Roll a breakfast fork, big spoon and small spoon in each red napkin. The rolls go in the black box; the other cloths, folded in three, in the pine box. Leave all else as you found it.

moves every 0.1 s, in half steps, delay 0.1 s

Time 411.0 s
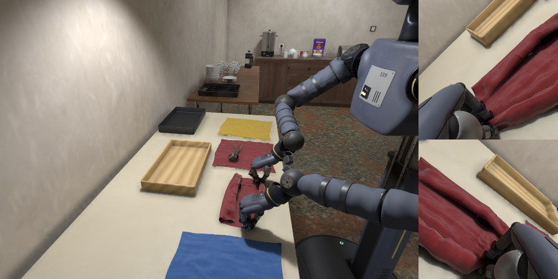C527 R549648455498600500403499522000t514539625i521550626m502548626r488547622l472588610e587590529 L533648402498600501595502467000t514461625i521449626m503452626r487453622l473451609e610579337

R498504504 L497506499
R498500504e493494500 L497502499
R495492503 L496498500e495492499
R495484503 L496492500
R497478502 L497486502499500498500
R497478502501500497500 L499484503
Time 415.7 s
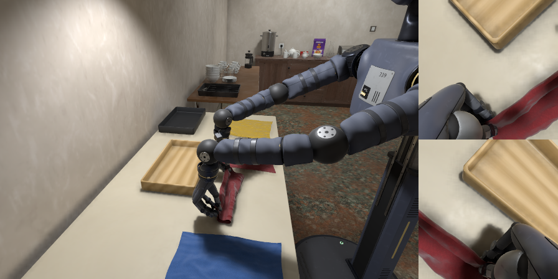C527 R517640466556583490419556515000t514540625i521551626m502548626r488547622l472588610e574574517 L506641411554583487581444480000t514460625i521449626m504452626r487453622l473451609e572569386

R490510503500500504500 L491506501501500506500
R490512503500500504500 L491506501501500506500
R492512502500500504500 L493510500501500506500
R494510501502500503500 L494508501501500506500
R494508501502500503500 L496506500
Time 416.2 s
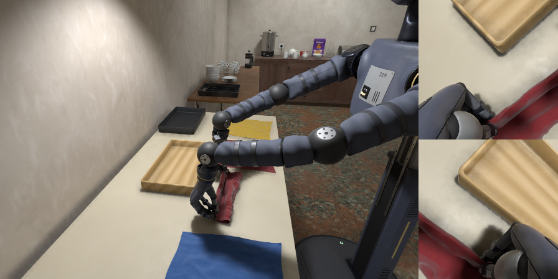C527 R514642467552585490416553515000t514540625i521551626m502548626r488547622l472588610e574574516 L503644411549586488584449480000t514460625i521449626m504452626r487453622l473451609e572570386

R496504500 L497504499502500503500
R498502501
hold
hold
hold
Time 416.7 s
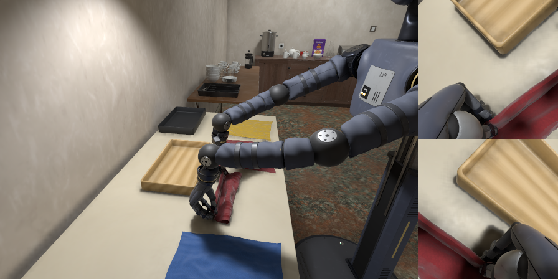C527 R513644467551586491416552515000t514540625i521551626m502548626r488547622l472588610e574575515 L502645411547588489585452479000t514460625i521449626m504452626r487453622l473451609e573570386

hold
Rt503521491i499490496m502497497r500504500l499499500 Lt503478490i499510495m500503497r500495501l499495500
Rt502502497i500506500m502509499r499511501l500487501 Lt502497497i500496499m500490500r499486501l497488501
Rt501489499i500513500m501515500r499516501l502483500 Lt501511499i500486500m500484500r500484500l500483500
Rt501485500i500515500m501513500r499515500l501487499 Lt501514500i500484501m501486500l500488500
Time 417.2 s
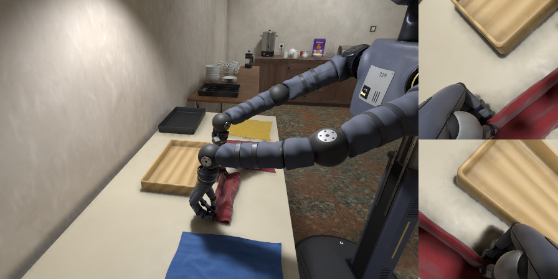C527 R513644467551586491416552515000t514541624i521552626m503550625r487550622l471584611e574575515 L502645411547588489585452479000t514459624i521448626m503449625r487448622l472446610e573570386

Rt500485501i500512499m501512500l500496499 Lt500515501i500487500m501489500r501492499l501493499
Rt500494501i500505500m501506500r501504499l499499500 Lt500506501i500496500m500495500l501495499
Rt500499500m500503500r501503500l500498499 Lt500501500i500500499m500498500
hold
Ri500499500
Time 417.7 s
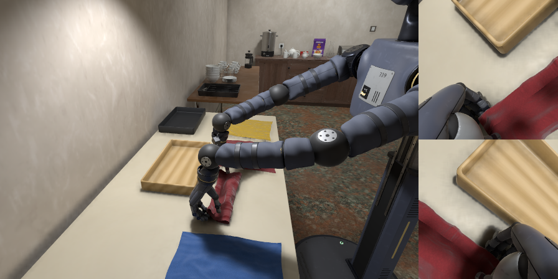C527 R513644467551586491416552515025t515527625i521567626m504566625r487565621l472571610e574575515 L502645411547588489585452479025t515473625i521433626m504433625r488434621l472432609e573570386

hold
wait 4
R500498500501500502500 L498498501
R498496501 L498496501499500503500
R497492502500500504500 L496492500500500504500
R494488501500500507500 L495488499501500506500
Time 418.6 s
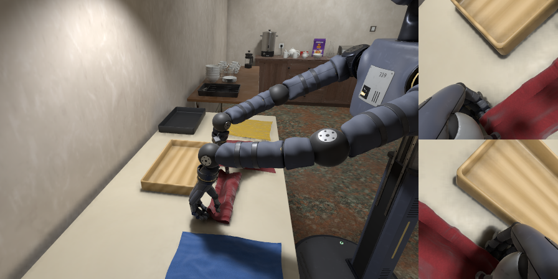C527 R513643467550586491415551515024t515527624i521566626m504566625r488567622l472569609e574574515 L502644411546588489586453479024t515473624i521433625m504433625r488433621l473431609e573570385

R494486501501500509500 L494486501502500508500
R494484501502500508500 L494486501502500508500
R494482501503500510500 L494482501503500510500
R496480500503500512500 L496478500503500512500e505494462
R500476500502500515500e501492532 L499476498503500512500
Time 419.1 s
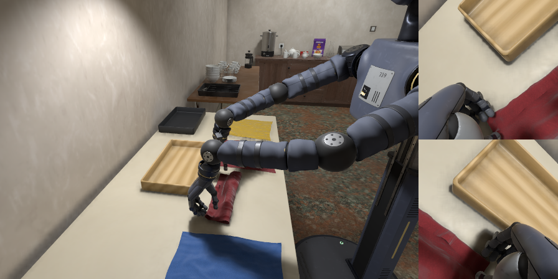C527 R510639468542590493411543516024t515527624i521566626m504566625r488567622l472569609e574574518 L500640412539592491589460478024t515473624i521433625m504433625r488433621l473431609e574570380

R503472501501500518500 L500472500504500514500
R503470501504500519500 L501470502505500516500
R504472500503500517500 L503474501504500514500
R502478499503500512500 L502480499503500510500
R502488499501500509500 L502488499501500506500
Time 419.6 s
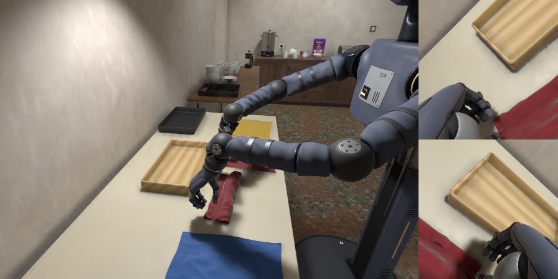C527 R511632468528596495406528517024t515527624i521566626m504566625r488567622l472569609e574572526 L499633412527596493593472477024t515473624i521433625m504433625r488433621l473431609e577569369

R500494500
hold
hold
L500498500 B500500496
B500500483
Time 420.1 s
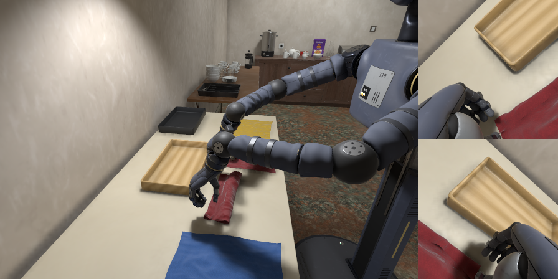C527 R510631468525597495405526517024t515527624i521566626m504566625r488567622l472569609e575572528 L499632412525597494594474477024t515473624i521433625m504433625r488433621l473431609e578569367

B500500465
R501500506 L500500507 B500500448
B500500438
R501500506 B500500434
R501500502 B500500437
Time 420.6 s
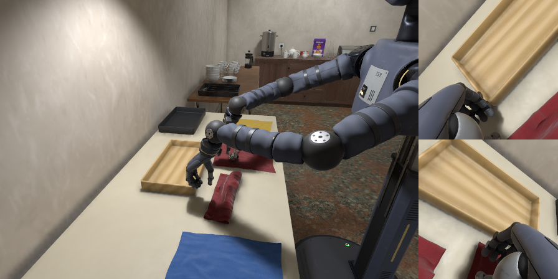C527 R515631493524597491409526532024t515527624i521566626m504566625r488567622l472569609e586572540 L495632440524597490589474462024t515473624i521433625m504433625r488433621l473431609e567569380

B500500446
R500500496 B500500460
B500500478
L500500496
R499498494 L499500494
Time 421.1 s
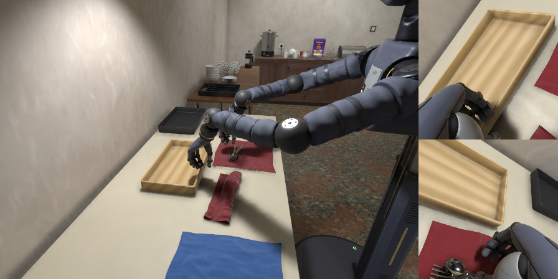C527 R522631516522597487415526546024t515527624i521566626m504566625r488567622l472569609e602572552 L495632466522597486582474449024t515473624i521433625m504433625r488433621l473431609e555569398

hold
hold
hold
hold
hold
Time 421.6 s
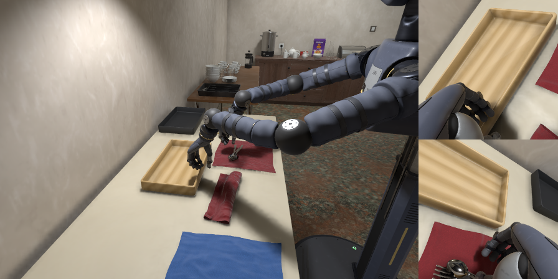C527 R522631514523597488415526545024t515527624i521566626m504566625r488567622l472569609e601572552 L494632465522597486582474449024t515473624i521433625m504433625r488433621l473431609e555569398

hold
R501500506501498502500t500496500i500504500m500504500r500504500l500504500 L505500504501498502500t500505500i500496500m500496500r500495500l500496500
R500500516502496503500t500487500i500512500m500512500r500511500l501510500 L509500511502494503500t500513500i500487500m500487500r500488500l500488500
R501500529501492506500t500481500i500519500m500516500r500515500l500517501 L515498521501488506500t500518500i500483500m500484500r500486501l500485501
R503500540502488508500m500515500r500513500l501513501 L523498530502484508500m500486500r500487500
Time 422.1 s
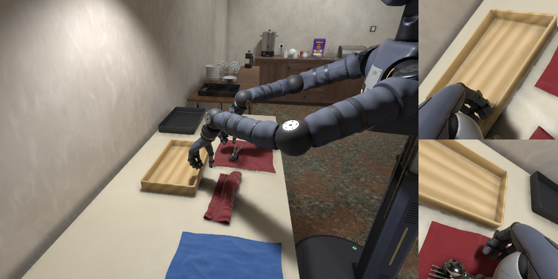C527 R522631516521597489413524544039t515520624i521574626m504574625r487574622l473576609e602572553 L495632466521597488584476452040t515480624i521425625m504425625r488426621l473423609e555570397

R504502549503484510500r500510500 L527498537503482510500i500493500r500492500
R503502552503484510500l500503499 L528498539504480511500l500497500
R503500552503484510500m500502500 L529498541504478511500r500498500
R503500552503484510500l499503499 L531500540504478511500
R503502552503484510500l499502499 L530500538504480511500
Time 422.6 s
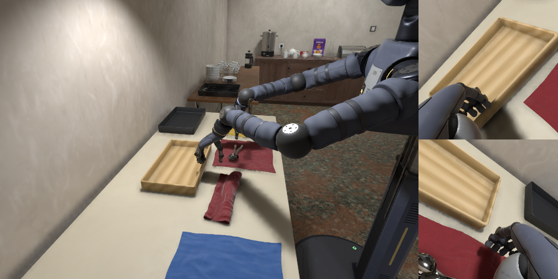C527 R522631530514599495406515531063t515508624i521586626m504586625r487586622l473586610e609572562 L502632476513599494593486467061t515491624i521415625m504415625r488415622l472413610e557573399

R503502552503484510500 L530502538504480511500
R503504552503486510500e531492533 L527504537503484510500
R503506547502488511500l500502499 L523508538503488510500
R501510544502492511500 L519512535502492508500e505508527
R500516539502494508500l500502499 L518516534501496506500e506508525
